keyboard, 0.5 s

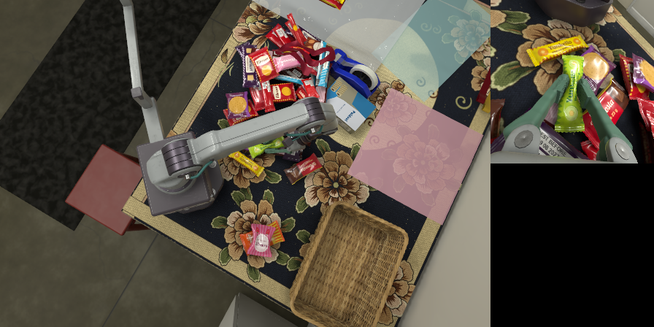R 81 976 203, -77 62 -16, -23 -4 97, 15. Camera 1007, 0 99 14, 100 0 0

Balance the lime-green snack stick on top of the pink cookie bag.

> r7 x1
